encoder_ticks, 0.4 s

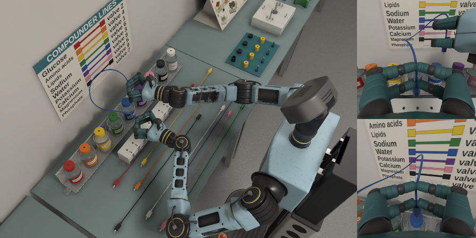R joints 62 4 -56 72 -15 -43 151, 732 43 248, 97 24 -4, 24 -97 1, 0, tips 19 -6 109, 19 7 109, -19 8 109, -19 -9 109. L joints 47 38 -63 112 -27 -63 169, 632 128 184, 100 0 0, 0 -100 -2, 0, tips 19 6 109, 19 -7 110, -19 -9 109, -19 9 108. Torso joints 661. Base. Camera 109 665 1281, 29 -48 -83, -85 -53 1
2750,2096,1415,2870,1873,1556,3762,0,19,-6,109,19,7,109,-19,8,109,-19,-9,109,2584,2483,1332,3318,1742,1332,3966,0,19,6,109,19,-7,110,-19,-9,109,-19,9,108,661,0,0,2048

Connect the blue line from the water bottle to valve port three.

2730,2005,1482,2700,1763,1668,3778,0,19,0,104,19,-3,102,-19,-1,102,-19,0,102,2467,2417,1409,3232,1634,1421,3969,0,19,2,107,19,-1,106,-19,-5,106,-19,5,106,662,0,0,2048
